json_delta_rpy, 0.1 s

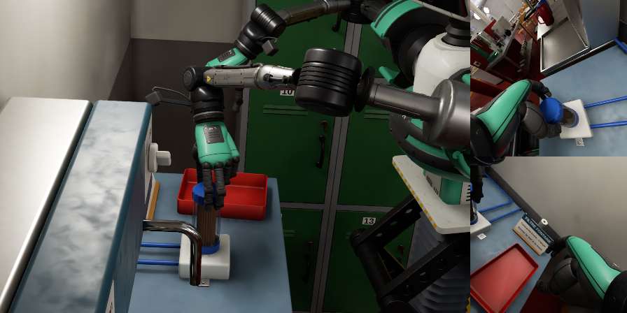R 433 -291 220, 0 0 -100, 100 8 0, 62, tips 15 8 124, 24 86 126, 6 85 125, -10 40 66, -21 39 60. L 483 -1 168, 0 0 -100, 18 -98 0, 65, tips 15 -7 124, 23 -86 126, 5 -86 126, -10 -42 58, -22 -41 52. Base. Camera 614 1205 885, -13 -88 -46, -99 12 5

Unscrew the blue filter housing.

{"left": {"position": {"x": 0.8, "y": -0.3, "z": 0.6}, "rotation": {"roll": -0.2, "pitch": -0.2, "yaw": -12.6}, "grip": 0.72, "thumb": {"thumb_x": -0.2, "thumb_y": -2.2, "thumb_z": -0.2}, "index": {"index_x": 0.0, "index_y": 1.6, "index_z": 0.1}, "middle": {"middle_x": 0.2, "middle_y": 1.6, "middle_z": 0.1}, "ring": {"ring_x": 0.1, "ring_y": -1.1, "ring_z": 2.5}, "little": {"little_x": -0.1, "little_y": -1.1, "little_z": 2.2}}}
